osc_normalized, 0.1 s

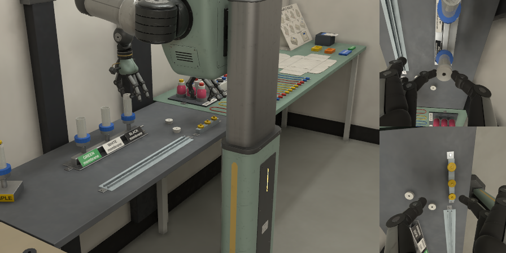R 313 -383 139, -2 0 -100, -100 0 2, 66, tips 0 -43 145, 23 103 129, 0 41 146, -23 102 129. L 495 -123 192, -2 0 -100, 100 -1 -2, 25, tips 0 25 144, 23 -78 145, 0 -17 146, -23 -81 144. Base. Camera -738 1305 806, 51 -77 -38, -84 -55 -1

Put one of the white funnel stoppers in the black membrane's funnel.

[0.000, 0.000, 0.000, 0.000, 0.000, 0.000, -0.04, 0.000, 0.000, 0.000, 0.000, 0.000, 0.000, 0.000, 0.000, 0.000, 0.000, 0.000, 0.000, 0.000, 0.000, 0.000, 0.000, 0.000, 0.000, 0.84, 0.000, 0.000, 0.000, 0.000, 0.000, 0.000, 0.000, 0.000, 0.000, 0.000, 0.000, 0.000, 0.000, 0.000, 0.000]
